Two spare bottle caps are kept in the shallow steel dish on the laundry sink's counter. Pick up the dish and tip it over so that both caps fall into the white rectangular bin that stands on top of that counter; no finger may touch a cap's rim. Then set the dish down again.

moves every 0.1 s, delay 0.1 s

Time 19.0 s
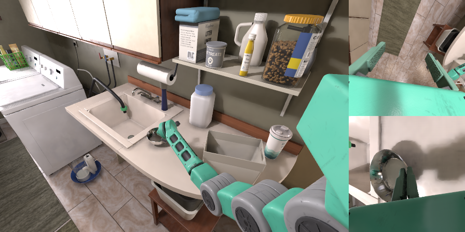C535 R485687442491579560589534469004e536628321 L404576252498600506550496587104e479546200 E421536

R501513499
R500508500
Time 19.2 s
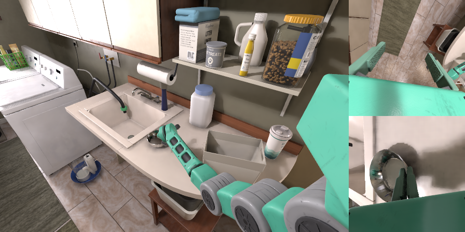C535 R485690442491579561589534470004e536628321 L404576252498600506550496587104e479546200 E421536

R500504500
hold
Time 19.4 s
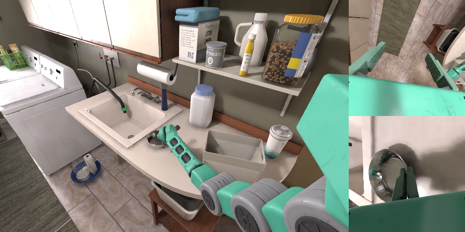C535 R485691442490579561589534470004e536628321 L404576252498600506550496587104e479546200 E421536

hold
R501502499500500500524
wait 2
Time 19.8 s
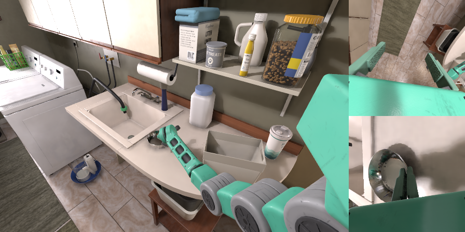C535 R485691442490579561589535470004e536628321 L404576252498600506550496587104e479546200 E421536

hold
hold
